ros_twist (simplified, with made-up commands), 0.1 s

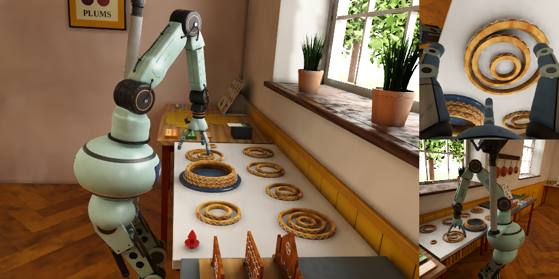R 247 268 852, 0 -1 -100, 99 11 0, 142, tips 0 -86 144, 74 43 145, -74 43 145. Base. Camera 134 -1335 1359, 10 96 -28, 99 -9 5

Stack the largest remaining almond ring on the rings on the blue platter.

twist: {linear: {x: -0.004, y: 0.012, z: -0.038}, angular: {x: 0.00, y: 0.00, z: 0.00}}
gripper: {position: 0.142}
thumb: {thumb_x: 0.000, thumb_y: 0.000, thumb_z: 0.000}
index: {index_x: 0.000, index_y: 0.000, index_z: 0.000}
middle: {middle_x: 0.000, middle_y: 0.000, middle_z: 0.000}
cmd_vel: {linear: {x: 0.000, y: 0.000}, angular: {z: 0.00}}
